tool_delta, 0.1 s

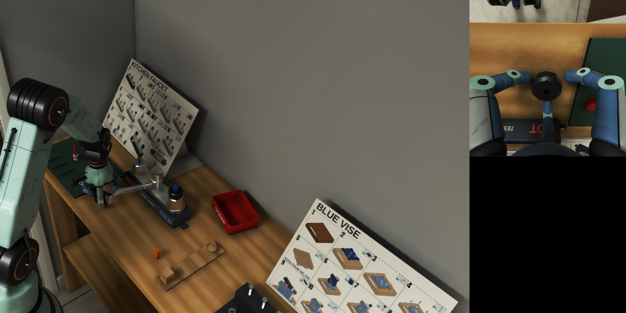R -330 1115 1087, 0 100 0, -23 0 97, 57, tips 0 -36 138, 32 18 138, -31 18 138. Base. Camera 1125, 7 63 77, 99 -11 0

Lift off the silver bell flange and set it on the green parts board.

R500500487500500500501t500499500i499500499m500500500 B500500500
